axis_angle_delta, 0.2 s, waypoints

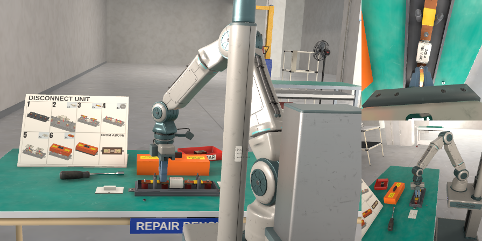R 436 258 899, 0 1 -100, -98 -20 0, 9. Base. Camera -860 358 1339, 98 -12 -18, -11 -99 4

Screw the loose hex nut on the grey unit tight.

position: 0.4 -0.2 -0.1; rotation: 0.00 0.01 -1.00 30.0; gripper: 0.0
base: 0.0 0.0 0.0
